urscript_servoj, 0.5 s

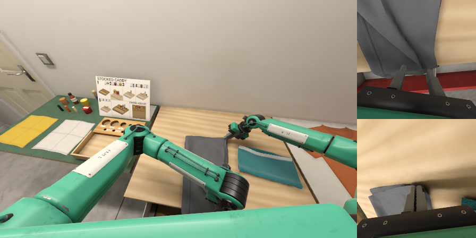R joints 57 65 -80 96 -84 51 42, 569 -345 183, 16 44 -88, -31 -83 -47, 2. L joints 65 -13 -101 112 65 -94 -82, 219 -170 231, 0 -1 -100, -48 -88 1, 45. Torso joints 677. Base. Camera 135 -9 820, 70 -4 -71, -6 -100 0
servoj([1.0005, 1.1401, -1.3988, 1.6812, -1.4737, 0.8918, 0.7362]) # right
rq_move(249) # right
servoj([1.1414, -0.2206, -1.7692, 1.9548, 1.1364, -1.6335, -1.4349]) # left
rq_move(151) # left
set_torso([0.677])
set_base([0.000, 0.000, 0.0000])

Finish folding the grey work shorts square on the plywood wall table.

servoj([1.0024, 1.1413, -1.3979, 1.6832, -1.4731, 0.8936, 0.7378]) # right
rq_move(248) # right
servoj([1.0724, -0.2614, -1.8015, 1.8704, 1.0777, -1.6250, -1.3122]) # left
rq_move(168) # left
set_torso([0.676])
set_base([0.000, 0.000, 0.0001])
